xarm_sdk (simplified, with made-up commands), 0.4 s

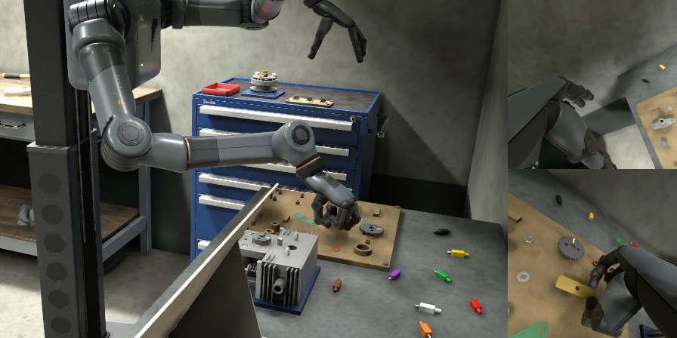R 621 -297 18, 0 1 -100, 92 -39 0, 5, tips 17 30 108, 25 59 109, 6 44 64, -13 42 57. L 606 -12 363, 0 0 -100, -100 0 0, 96, tips 17 13 122, 29 -106 123, 6 -107 125, -18 -107 121. Base. Camera 523 -1417 522, -7 95 -32, 99 9 4
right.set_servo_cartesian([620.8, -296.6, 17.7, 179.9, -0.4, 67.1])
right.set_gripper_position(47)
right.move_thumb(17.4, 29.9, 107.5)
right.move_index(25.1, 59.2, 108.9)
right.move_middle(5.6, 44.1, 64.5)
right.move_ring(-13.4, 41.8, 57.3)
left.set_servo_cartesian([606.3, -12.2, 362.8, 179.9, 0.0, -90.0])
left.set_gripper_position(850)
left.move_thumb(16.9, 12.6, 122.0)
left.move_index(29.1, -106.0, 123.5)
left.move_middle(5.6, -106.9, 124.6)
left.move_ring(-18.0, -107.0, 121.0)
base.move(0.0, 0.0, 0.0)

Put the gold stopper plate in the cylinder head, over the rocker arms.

right.set_servo_cartesian([618.0, -299.3, 28.9, 179.9, -0.4, 67.1])
right.set_gripper_position(0)
right.move_thumb(18.6, 40.7, 103.0)
right.move_index(24.1, 49.3, 103.4)
right.move_middle(5.6, 45.2, 63.7)
right.move_ring(-13.4, 42.8, 56.4)
left.set_servo_cartesian([606.1, -12.3, 363.0, 180.0, 0.0, -90.0])
